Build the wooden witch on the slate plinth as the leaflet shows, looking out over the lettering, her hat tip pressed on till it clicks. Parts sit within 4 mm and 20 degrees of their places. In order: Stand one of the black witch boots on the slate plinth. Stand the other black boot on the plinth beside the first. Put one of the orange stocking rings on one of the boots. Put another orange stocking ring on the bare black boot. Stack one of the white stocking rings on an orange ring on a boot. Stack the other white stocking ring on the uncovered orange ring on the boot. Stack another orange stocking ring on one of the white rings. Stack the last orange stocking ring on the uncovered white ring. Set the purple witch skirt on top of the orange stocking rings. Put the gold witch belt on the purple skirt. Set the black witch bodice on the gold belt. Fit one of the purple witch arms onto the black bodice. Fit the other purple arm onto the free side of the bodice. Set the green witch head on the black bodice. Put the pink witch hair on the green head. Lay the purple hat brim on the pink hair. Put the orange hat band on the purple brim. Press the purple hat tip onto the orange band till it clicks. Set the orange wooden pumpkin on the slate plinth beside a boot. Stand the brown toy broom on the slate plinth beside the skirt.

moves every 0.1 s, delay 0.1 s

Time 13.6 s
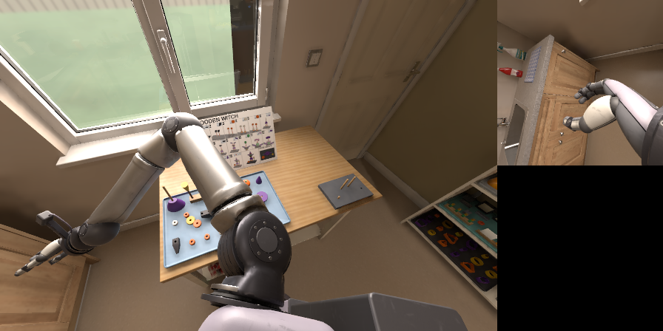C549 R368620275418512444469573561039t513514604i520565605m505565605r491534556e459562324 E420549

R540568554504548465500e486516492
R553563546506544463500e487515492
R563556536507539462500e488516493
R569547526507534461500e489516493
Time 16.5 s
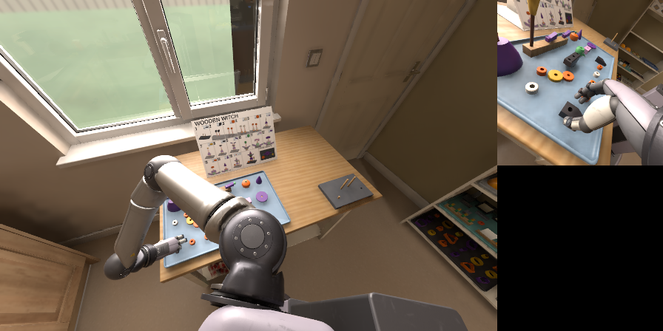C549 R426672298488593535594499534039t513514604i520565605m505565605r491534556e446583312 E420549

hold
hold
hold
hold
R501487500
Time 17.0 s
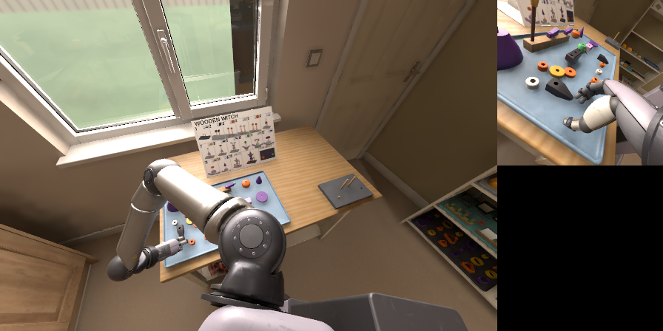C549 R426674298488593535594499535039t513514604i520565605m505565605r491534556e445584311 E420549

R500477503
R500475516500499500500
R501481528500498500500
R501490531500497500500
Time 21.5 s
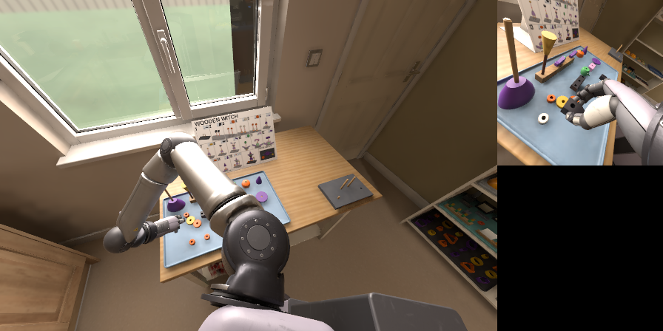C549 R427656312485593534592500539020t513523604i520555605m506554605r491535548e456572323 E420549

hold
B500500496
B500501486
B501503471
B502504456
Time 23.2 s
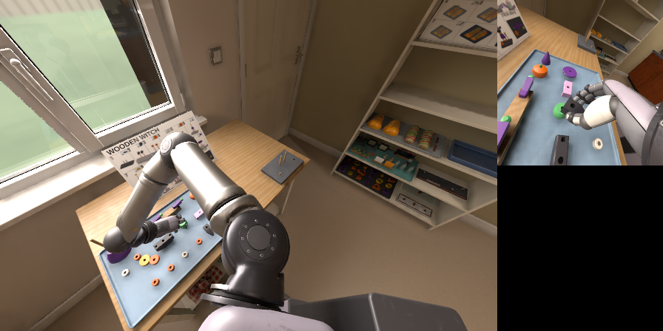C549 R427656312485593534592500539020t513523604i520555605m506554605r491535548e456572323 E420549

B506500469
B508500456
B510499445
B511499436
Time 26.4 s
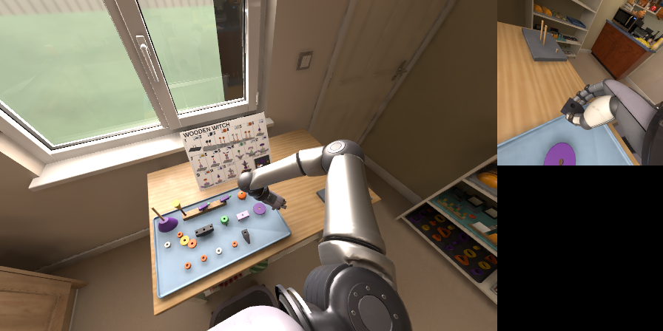C549 R528656334521593531583500444020t513523604i520555605m506554605r491535548e554572315 E476549

hold
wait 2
R511495502500496500500
R524491505500492500500
R542486508500486500500
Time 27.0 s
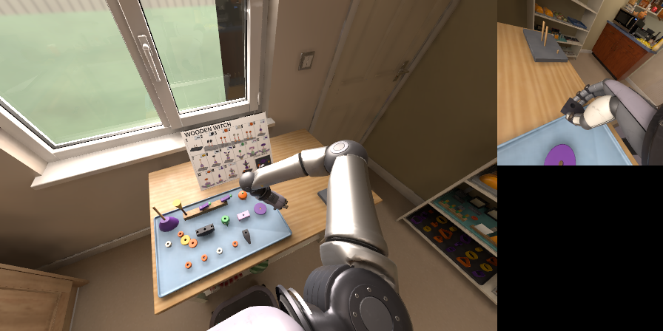C549 R532655334519593532585500447020t513523604i520555605m506554605r491535548e557571314 E477549

R555483511500482500500
R563482512500480500500
R566482513500478500500
R568484513500477500500
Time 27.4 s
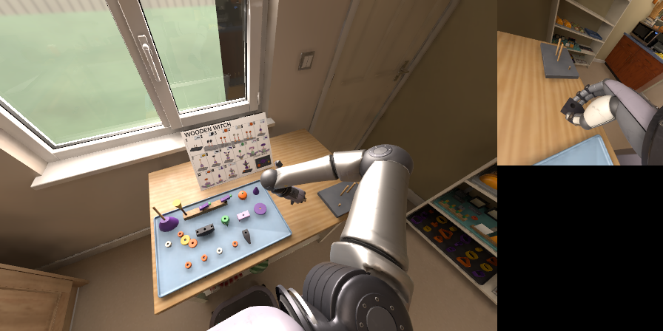C549 R551649339512593535594501467020t513523604i520555605m506554605r491535548e576568302 E477549

R568486513501477500500
R567489513501477500500e556559413
R567490513501477499500
R570490514501477498500
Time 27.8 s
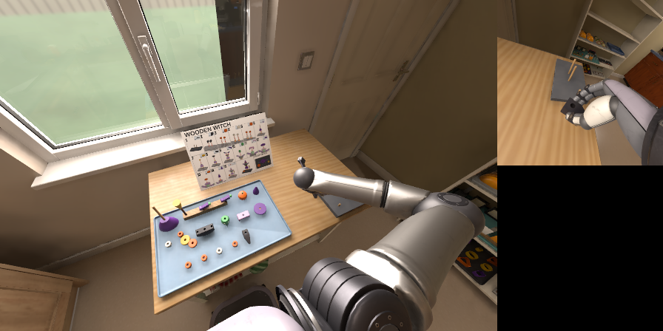C549 R573645344500593537600503494020t513523604i520555605m506554605r491535548e596583275 E477549

R574490514501477498500
R575492514501477498500
R573494514501478498500
R566498513501480498500
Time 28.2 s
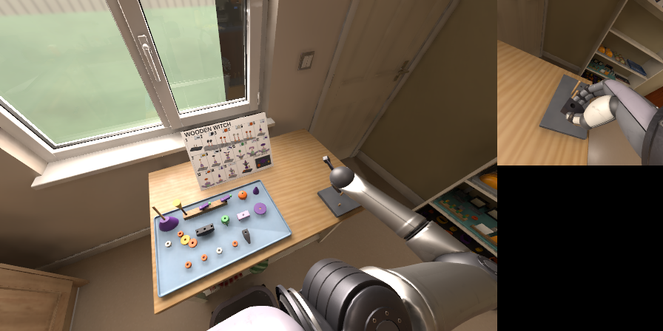C549 R597643349491593536598502521020t513523604i520555605m506554605r491535548e599593256 E477549

R555503511501483499500
R538509508501488499500
R521513505
R508511502
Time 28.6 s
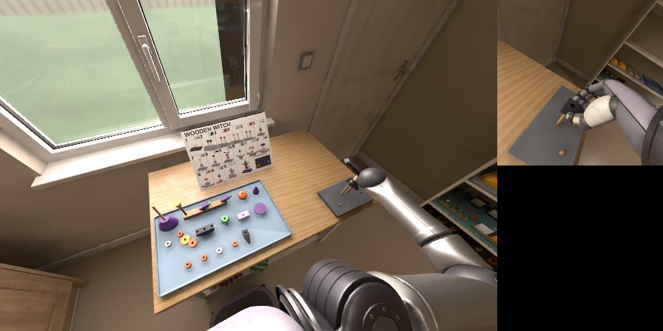C549 R611646352486593535593501536020t513523604i520555605m506554605r491535548e599592253 E477549

hold
hold
hold
hold
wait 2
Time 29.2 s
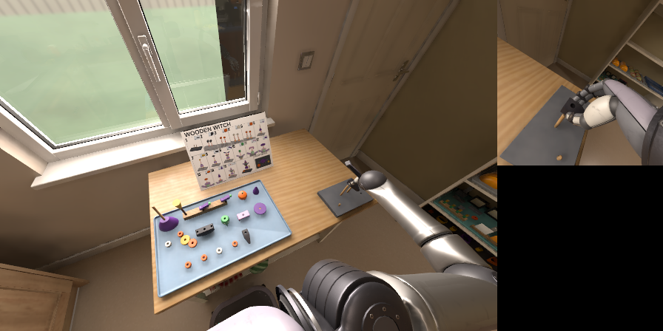C549 R612648352486593535593500536020t513523604i520555605m506554605r491535548e599592253 E477549

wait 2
R496502500500499500500
R493505500e499503500
R493507500500499499500e498506500
R495508500e499503501
R497509500
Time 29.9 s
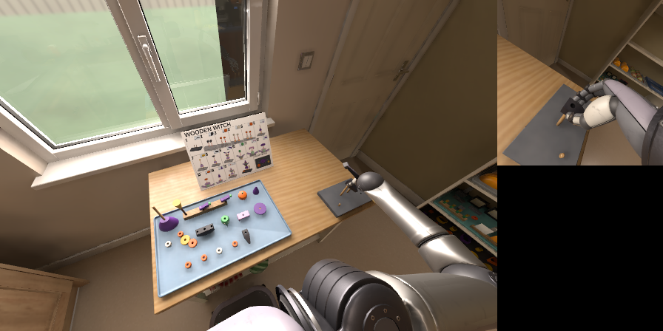C549 R611650352486593535593500537020t513523604i520555605m506554605r491535548e599594253 E477549

R498511500
R499519499
R499527500
R499534500
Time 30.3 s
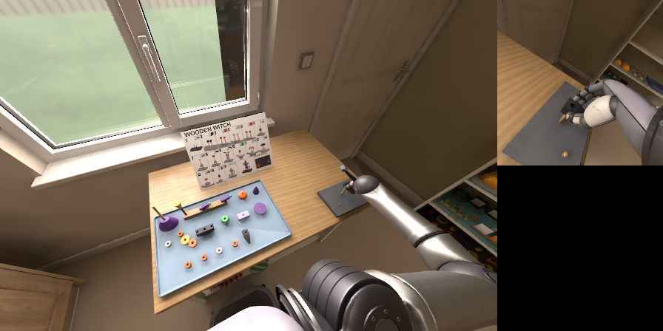C549 R610656352486593535593500537020t513523604i520555605m506554605r491535548e599594255 E477549

R499536500e496508512
R499532500e496508510
R499526500e496508509
R499518500e498503507
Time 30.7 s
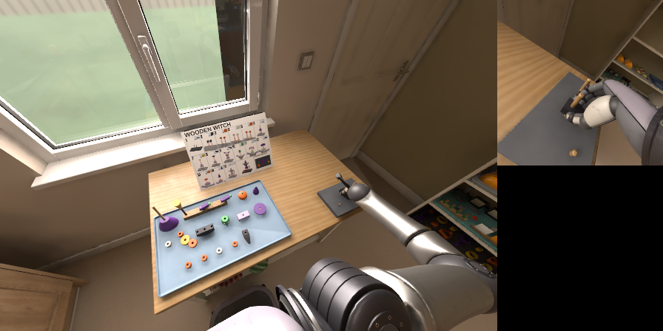C549 R610667352486593535593500537020t513523604i520555605m506554605r491535548e598596259 E477549

R499512499
R499507499
R499503499
hold
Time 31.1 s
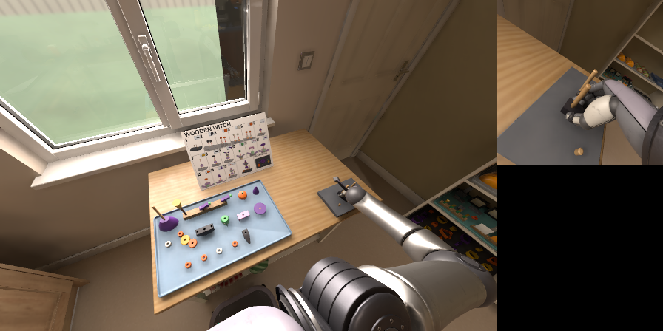C549 R610670352486593535593500537020t513523604i520555605m506554605r491535548e598596260 E477549

hold
Rt501511497i500495498m499495498r500501499
R499499499t500504499i500498499m500498499r500501500
R500498499t500499500i500501500m500501500r500499500
R500498498t500498500i500502500m500502500r500499501
R501496496t500497500i500503500m500503500
R501493493t500496500i500504500m500504500
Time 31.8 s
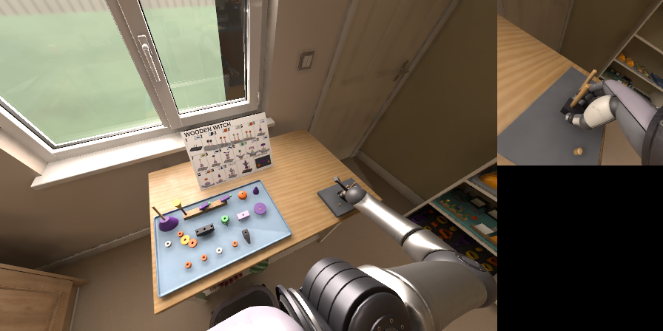C549 R611670352486593535593500538024t513520604i520557605m506556605r491535548e598596259 E477549

R503484484t500497500m500504500
R501475477t500499500r500499504
R488467472i500501500
R470463473r500499505
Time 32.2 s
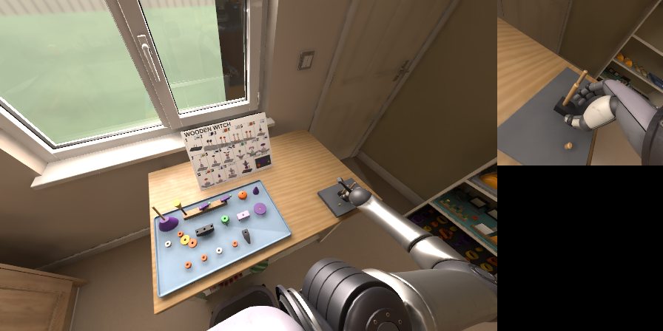C549 R611665346486593535593500537030t513518604i520560605m506561605r491534550e599595250 E477549

R454464476r500500504e499500470
R444468480500499500500e498502479
R439473481e498503487
R436478482r500500501e499502497
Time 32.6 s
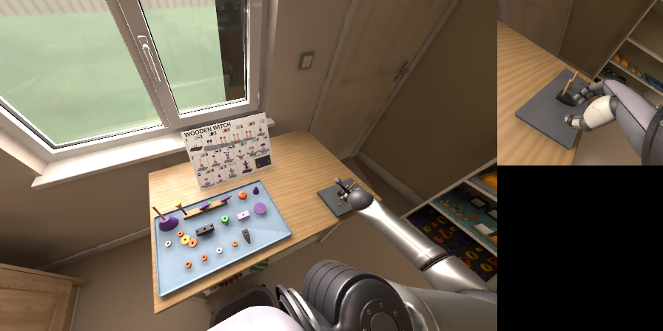C549 R596654338486593535593500538030t513518604i520560605m506561605r491534555e599595242 E477549

R434482484e500501508
R432485488e501500522
R430489493500499501500e501498536
R430492497e500492552
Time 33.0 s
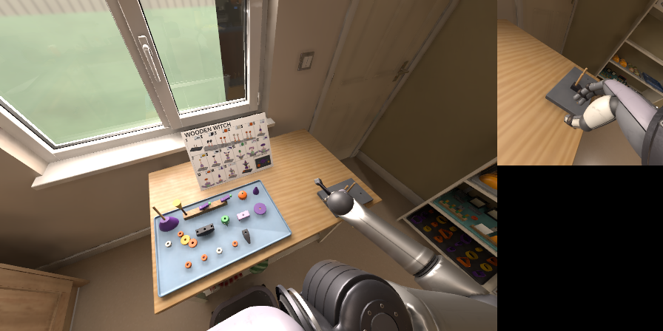C549 R574648334486593535592499538030t513518604i520560605m506561605r491534555e599596248 E477549

R431495500e497484566
R433497502499499500500
R441498501
R452498498500500499500e467426591
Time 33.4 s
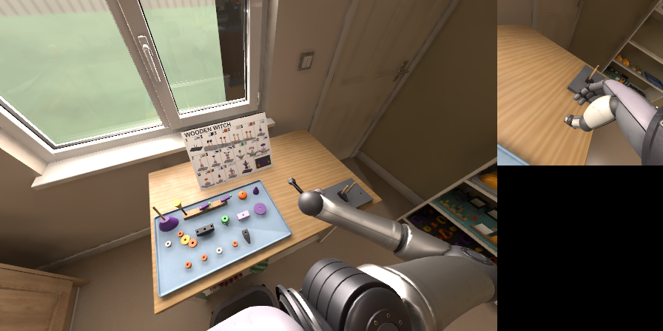C549 R551647333485593535592501539030t513518604i520560605m506561605r491534555e596586274 E477549

R459499496e454433579
R454502492e441445572
R444504488
R437506481
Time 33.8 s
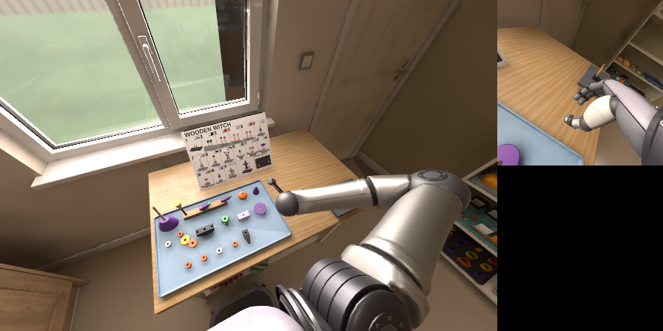C549 R536646332486593535592499539030t513518604i520560605m506561605r491534555e578565300 E477549

R434509475499499500500
R436511468
R439514463
R444518460500499501500
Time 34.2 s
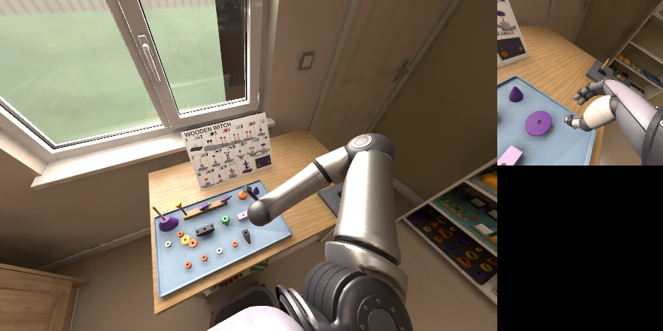C549 R516649324486593535592499539030t513518604i520560605m506561605r491534555e552565315 E477549

R449524458e432535514
R457528461500499501500
R466531466
R476529475
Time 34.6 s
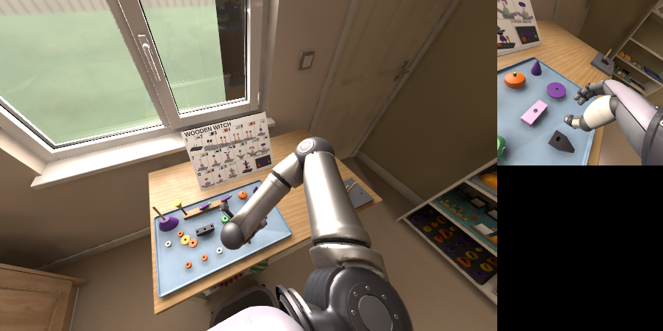C549 R499657311485593535592500540030t513518604i520560605m506561605r491534555e531577318 E477549

R486526485
R493519493
hold
hold
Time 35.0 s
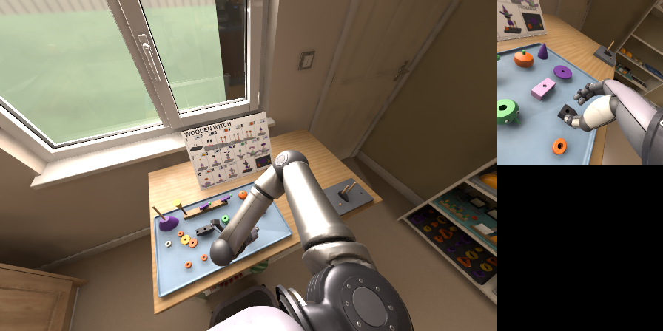C549 R494665306485593534592500540030t513518604i520560605m506561605r491534555e524583318 E477549

hold
hold
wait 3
R502504501t500496500i500504500m500504500
R504509502500499500500
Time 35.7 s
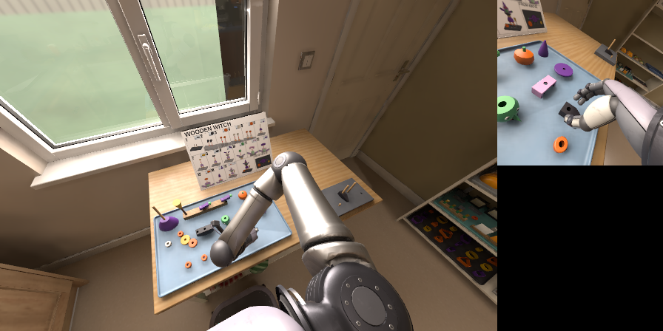C549 R494666306485593534591500540031t513518604i520561605m506561605r491534555e525583318 E477549

R505514503
R504516502
R502515501
R500513500
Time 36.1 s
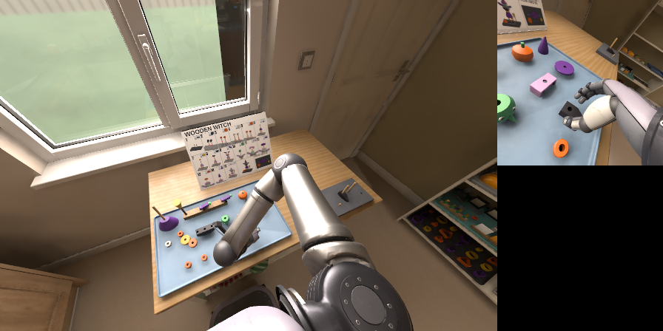C549 R496671307484593534591500541038t513514604i520564605m506565605r491534555e525586317 E477549

R500508499
R499504499
hold
hold
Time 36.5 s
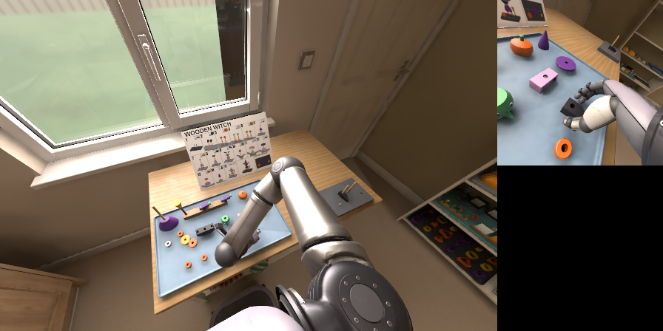C549 R496674307484593534591500541038t513514604i520564605m506565605r491534555e524587317 E477549

hold
Rt500506500i500495500m500495500
hold
Ri500495500m500495500
Rt500504500i500496500m500495500
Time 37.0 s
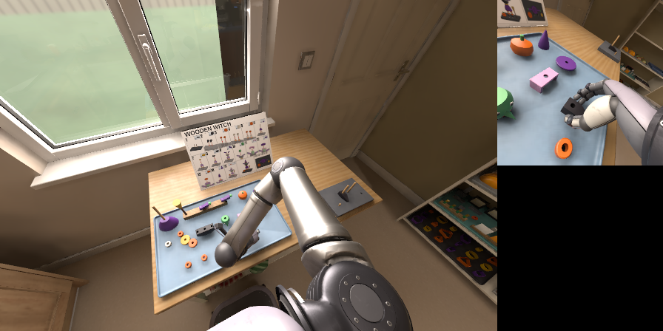C549 R496674307484593534591500541028t513519604i520560605m506560605r491534555e524587317 E477549

Rt500504500i500496500m500495500
Rt500504500i500496500m500495500
Rt500504500i500495500m500494500
Rt500502499i500499500m500498499
